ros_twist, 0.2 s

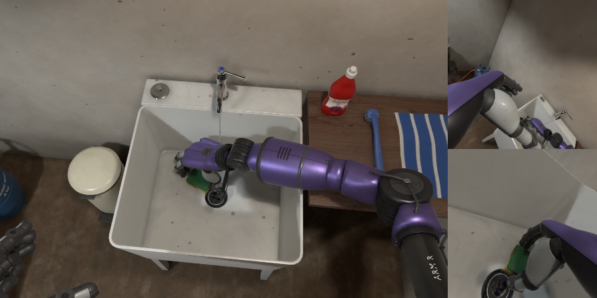R 887 -431 35, -2 8 -100, 94 35 1, 113, tips 27 13 218, 42 151 220, 11 151 220, -17 70 115, -38 68 104. L 718 -8 658, 15 -89 -44, -94 -26 22, 168, tips 26 18 216, 37 -182 218, 7 -183 219, -22 -184 213, -49 -181 180. Camera 443 -199 1319, 34 -27 -90, -64 -77 -1

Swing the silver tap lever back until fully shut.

right_twist: {linear: {x: -0.012, y: 0.009, z: 0.093}, angular: {x: -0.05, y: -0.06, z: -0.08}}
right_gripper: {position: 0.113}
right_thumb: {thumb_x: 0.000, thumb_y: 0.000, thumb_z: 0.000}
right_index: {index_x: 0.000, index_y: 0.000, index_z: 0.000}
right_middle: {middle_x: 0.000, middle_y: 0.000, middle_z: 0.000}
right_ring: {ring_x: 0.000, ring_y: 0.000, ring_z: 0.000}
right_little: {little_x: 0.000, little_y: 0.000, little_z: 0.000}
left_twist: {linear: {x: 0.000, y: 0.000, z: 0.000}, angular: {x: 0.00, y: 0.00, z: 0.00}}
left_gripper: {position: 0.168}
left_thumb: {thumb_x: 0.000, thumb_y: 0.000, thumb_z: 0.000}
left_index: {index_x: 0.000, index_y: 0.000, index_z: 0.000}
left_middle: {middle_x: 0.000, middle_y: 0.000, middle_z: 0.000}
left_ring: {ring_x: 0.000, ring_y: 0.000, ring_z: 0.000}
left_little: {little_x: 0.000, little_y: 0.000, little_z: 0.000}
